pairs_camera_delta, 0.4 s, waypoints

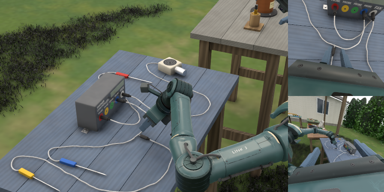R 419 -289 1589, -79 40 -46, -58 -73 36, 110. L 8 93 1551, -46 52 72, 56 -46 69, 28. Base. Camera 991, -1 -83 -55

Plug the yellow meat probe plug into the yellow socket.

R: position x=+0 y=+0 z=+0 | L: position x=+3 y=+15 z=+0 rotation rx=-0.2 ry=+0.1 rz=-0.2 | base forward=+0 left=+0 turn_left=+0.0
